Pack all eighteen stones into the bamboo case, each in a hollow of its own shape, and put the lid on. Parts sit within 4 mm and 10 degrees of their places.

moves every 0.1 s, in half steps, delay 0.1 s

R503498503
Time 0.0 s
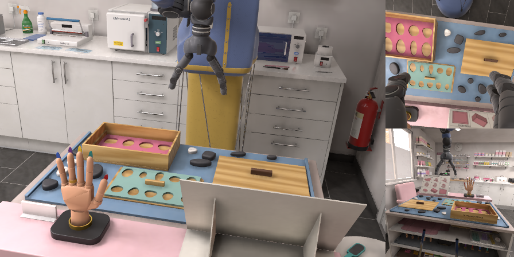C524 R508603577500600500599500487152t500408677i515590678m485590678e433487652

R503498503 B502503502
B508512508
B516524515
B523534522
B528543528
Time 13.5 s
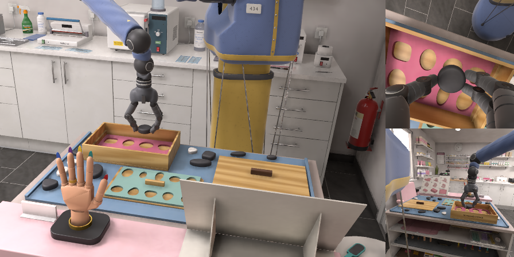C524 R458664620500600500600500507048t500466676i515538678m485535678e389534690

hold
R503498503
R507504504
R510516506
R509534505
R506550502498500499500
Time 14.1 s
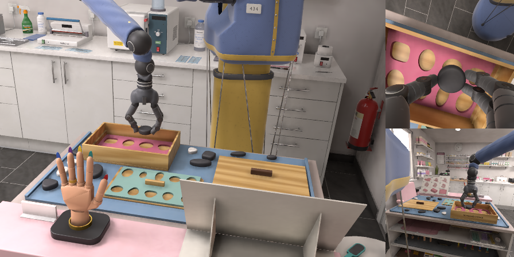C524 R459667620500600500600500507048t500466676i515538678m485535678e390535687

R503552503
R503542503e502516494
R503528503
R502516504
R502506501
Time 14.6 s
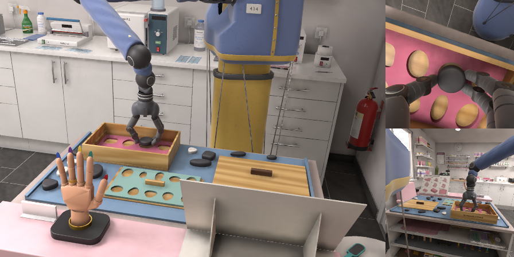C524 R459679620500600500600500507048t500466676i515538678m485535678e391538683

hold
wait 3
Rt500514496i500489498m500487497
Rt500505499i500496499m500496499
Rt500499500i500501500m500501500
Rt500498500i500502500m500502500
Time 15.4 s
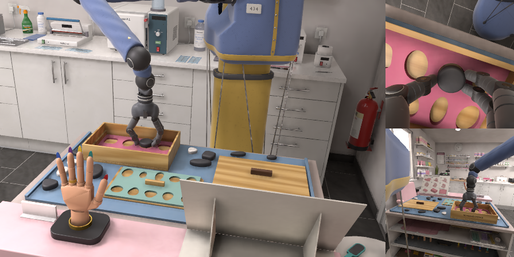C524 R459680620500600500600500507050t500464676i515538678m485535678e391538683

Rt500497500i500503500m500503500
Rt500496500i500504500m500504500
Rt500493500i500506500m500506500
Ri500503500
Ri500501500
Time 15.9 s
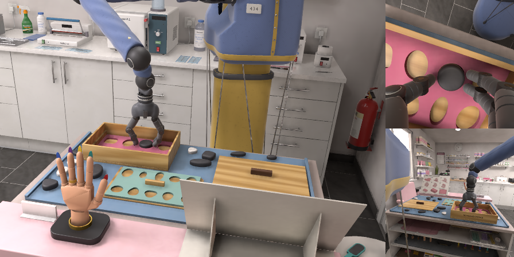C524 R459680620500600500600500507062t500457676i515544678m485541678e391538683

hold
R503494503
R502484501
R497470497
R485460481
R471458461
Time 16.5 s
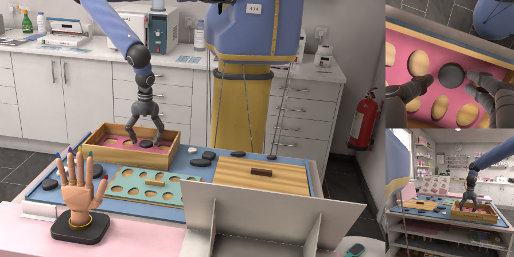C524 R458676620500600500600500507064t500456676i515543678m485542678e390537686

R454462438
R443466426502502501500
R438468416
R438470416499502502500
R435474416499502502500
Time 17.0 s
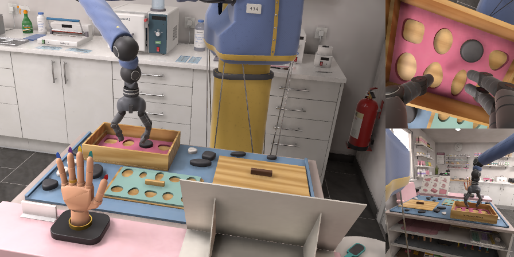C524 R444667600501600500600499506064t500456676i515543678m485542678e391535682

R435480419499502502500e510488461
R438488416499502502500
R439494417
R448506432499502502500
R457518446
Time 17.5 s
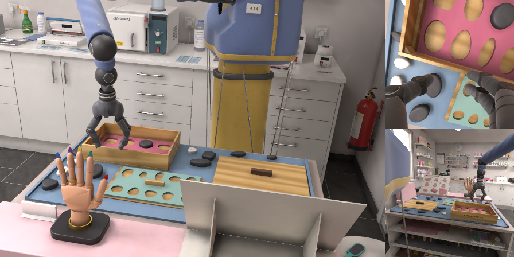C524 R426664578501600500600499504064t500456676i515543678m485542678e395533670

R463534454
R467542455
R474538466
R484526478
R492512493
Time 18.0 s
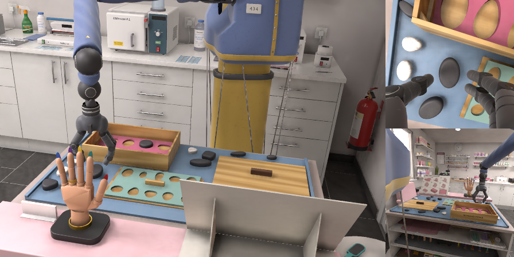C524 R416674566501600501600499504064t500456676i515543678m485542678e400536660

R500500500
hold
hold
R507506504e506500487
R512516505
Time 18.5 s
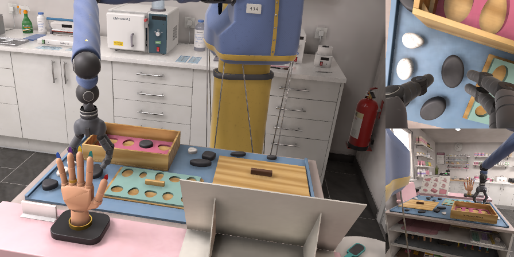C524 R416675565500600500600500504064t500456676i515543678m485542678e400536660

R512524505
R508530507
R503526505
R502516504
R502506501
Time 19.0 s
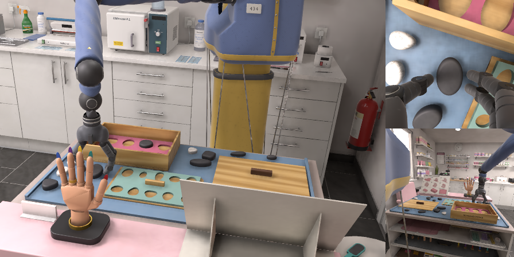C524 R417682566500600500600500504064t500456676i515543678m485542678e401538657

hold
R503496503
hold
Rt500504500i500496500m500496500
Rt500505500
Ri500495500m500495500
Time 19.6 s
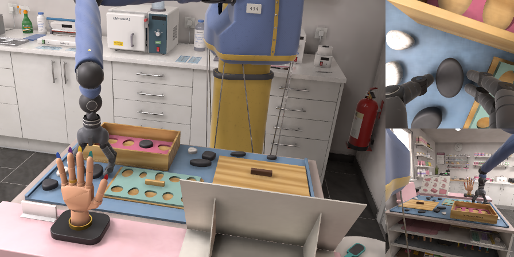C524 R418684566500600500600500504061t500458676i515542678m485541678e402539657

Rt500505500i500496500m500495500
Rt500505500i500496500m500495500
Ri500496500m500495500
Rt500499500i500496500m500496500
Rt500503500i500498500m500498500
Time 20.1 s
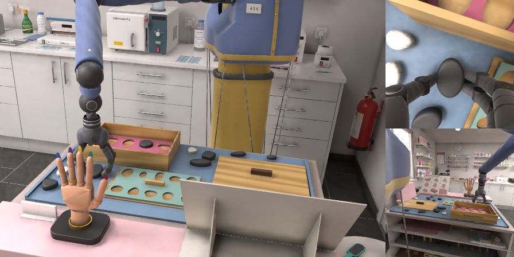C524 R418684566500600500600500504050t500463677i515536678m485535678e402539657

Rt500511498i500493499m500493499
Rt500519495i500489497m500488497
R502494501t500521494i500486497m500485496
R502484501t500521494i500484497m500484496
R502470504
R505450512500502500500
R506432524500506500500i500484496
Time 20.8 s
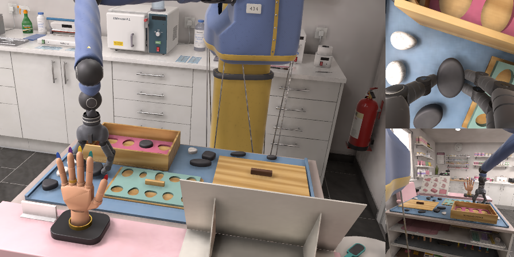C524 R418679567500600500600500503048t500465676i515536678m485534678e400537660

R506420535500510500500
R509422548502514501500
R511440557502514501500e478486550
R513464564501514498500e479492551
R514484578501514498500
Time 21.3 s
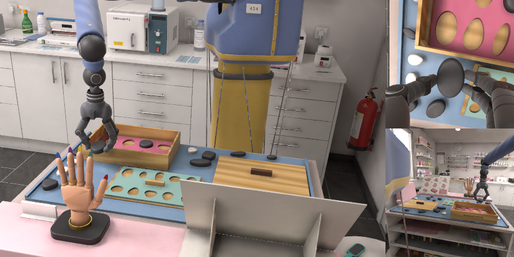C524 R420663579500600499600500491048t500465676i515536678m485534678e393533676

R516496591501514498500
R514502590500514500500
R514502578502512501500
R512500559
R509498538501502498500
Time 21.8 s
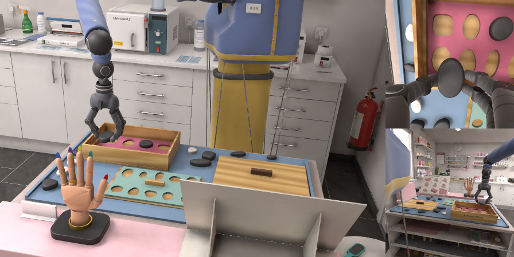C524 R423663599499600499598501481048t500465676i515536678m485534678e389535691

R505498518
hold
hold
hold
R500506503
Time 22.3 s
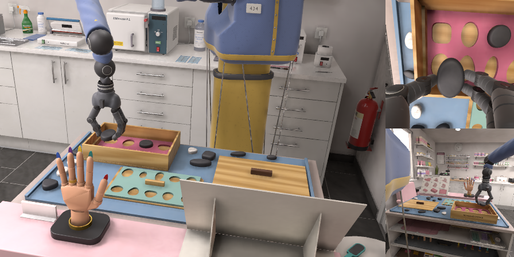C524 R424664602500600500598500481048t500465676i515536678m485534678e388535695

R500518503500498500500
R500536503
R502550501
R503550503
R503540503
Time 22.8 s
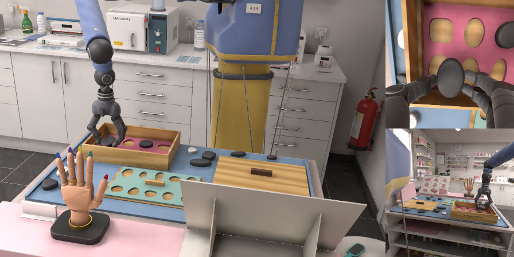C524 R423675602500600500598500482048t500465676i515536678m485534678e389537691

R503528503
R503516503
hold
hold
R502498501t500515496i500488497m500488497
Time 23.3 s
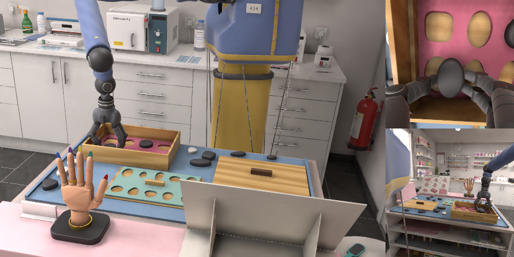C524 R423680602500600500598500482048t500465676i515536678m485534678e390537689

Rt500505499i500496499m500496499
Rt500499500i500501500m500501500
Rt500498500i500502500m500502500
Rt500497500i500503500m500503500
Rt500498500
R503496503500500503500
R506488502502500515500t500499500i500500501m500501500e506494468
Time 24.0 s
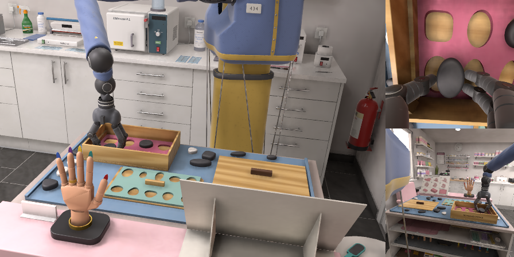C524 R423680602500600500598500482055t500461676i515539678m485537678e390538689

R509480502506500529500i500499500m500501500
R511474499506500535500
R511478499508500534500
R507486501504500522500i500501500
R503492503502500510500i500501500
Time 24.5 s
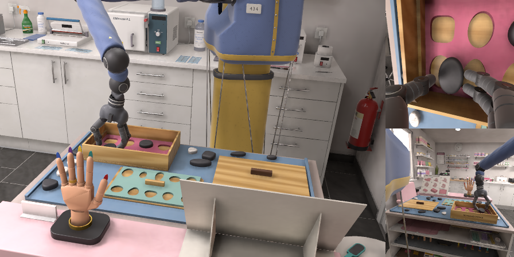C524 R425675602476597504595525482055t500460676i515538678m485538678e394536674

hold
hold
R499498502t500504500i500496500m500496500
R493498502t500505500i500495500m500495500
R489498504i500500501
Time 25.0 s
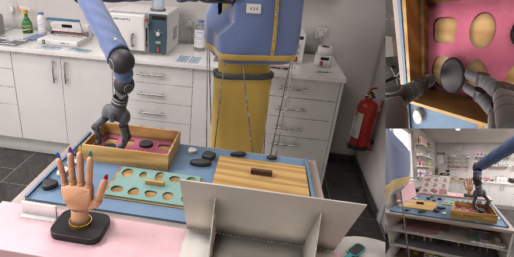C524 R424675602474596505595527482053t500462676i515538678m485537678e394536674

R483498507t500505500i500501500m500501500
R481498507t500503499i500497499m500498499
R481498507t500503499
R483500507t500503499i500494499m500495499
R489498504m500496500
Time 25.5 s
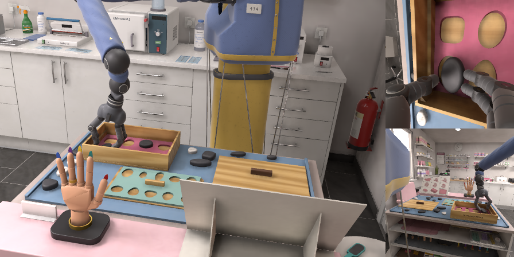C524 R419676603474596505595527482044t500468676i515535678m485534677e393536677

R496496502t500503500i500496500
Rm500497500
Rt500504500i500496500m500496500
Rt500504499i500495499m500495499
R502494504t500496501i500499501m500501501
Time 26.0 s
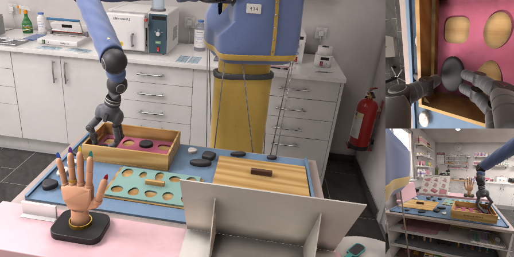C524 R418676603474596505595527482035t500472675i515531677m485529677e393536678

R500482503
R500468500
R495448490500502500500
R487438478500504497500
R479450463498512490500
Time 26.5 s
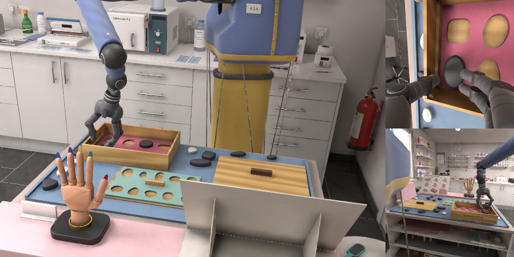C524 R416668602474597505595526481040t500468676i515531678m485530678e392535681

R474470453496522483500
R472484454495530482500
R473492458493534483500e501494490
R478496462493536486500
R479494463492536488500
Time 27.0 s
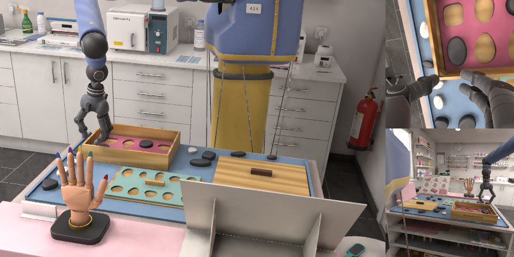C524 R409663590490599505590511458040t500468676i515531678m485530678e392533680

R479496466492536488500
R478498465491536489500
R478502462492538493500
R478504462494538498500
R479506460497540500500
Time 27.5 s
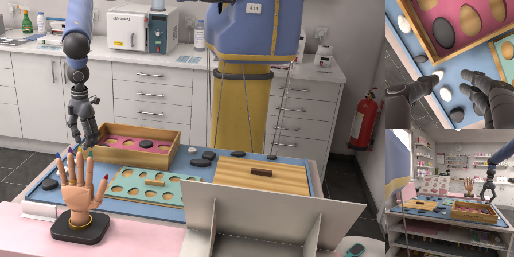C524 R403664579500600501571501429040t500468676i515531678m485530678e393534677

R479508460500540500500
R481510462500538500500e520502451
R479510463499538502500
R479506463499540502500
R479508463499540502500
